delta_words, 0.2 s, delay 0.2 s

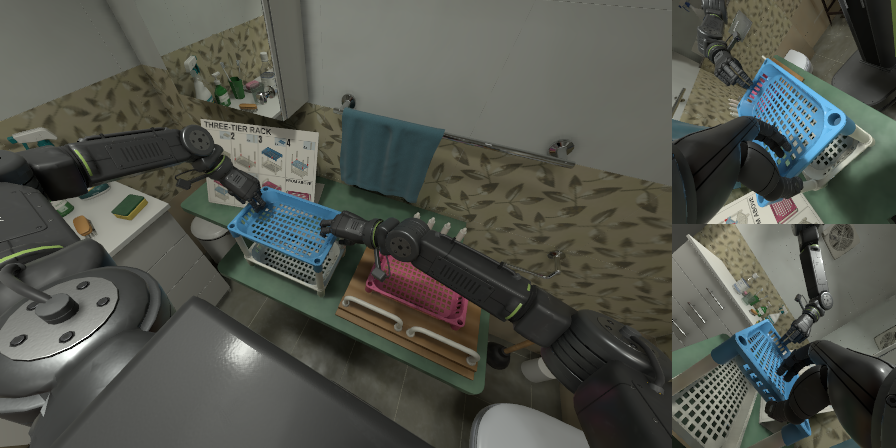R -5 499 350, -32 87 38, -85 -44 29, 34, tips 13 16 104, 20 62 105, 5 63 105, -9 34 55, -18 33 49. L -236 498 460, -4 97 26, -91 -15 39, 34, tips 13 -16 104, 20 -63 105, 6 -63 105, -8 -34 55, -18 -32 50. Base. Head 28 52. Camera 707, 0 79 62, 100 0 0

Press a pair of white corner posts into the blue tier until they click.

R right 57 up 38 away 11 tipnear 4 cw 10 tipright 1t500500500i500500500m500500500r500500500l500500500 L right 74 up 38 away 3 tipnear 2 ccw 10 tipright 2 open 1t500500500i499500500m500499499r500500500l500500500 B500500500
